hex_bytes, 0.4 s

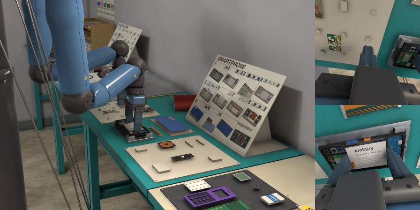R -93 550 1471, -6 100 1, 41 3 -91, 78. L -153 518 1648, 0 100 0, 41 0 -91, 0. Base. Camera 585, 0 31 95, 100 0 0

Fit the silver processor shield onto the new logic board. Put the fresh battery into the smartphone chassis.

8027F88137A587E804310800800800800800800FF1800800800
